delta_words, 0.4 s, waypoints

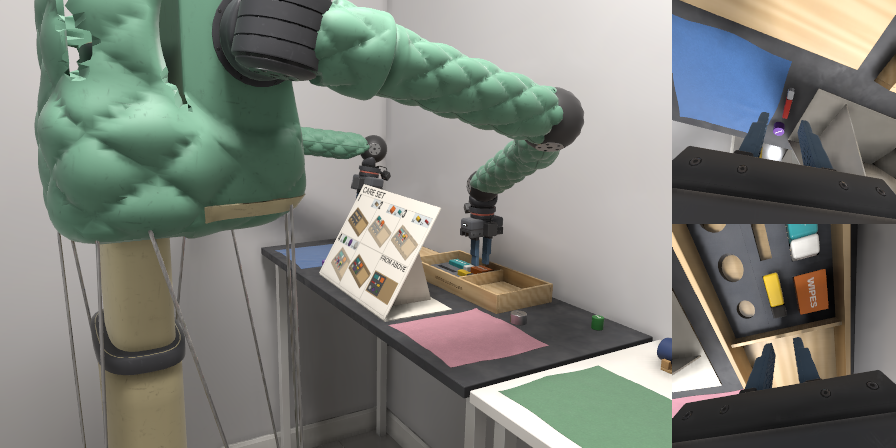R 393 456 1595, 0 100 0, 89 0 45, 26. L 80 381 1879, -17 98 -11, 52 0 -85, 40. Base. Camera 537, 0 21 98, 100 1 0

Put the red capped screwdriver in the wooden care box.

R right 0 tipaway 0 L left 24 down 84 near 27 tipnear 1 ccw 1 tipleft 2 B500500500
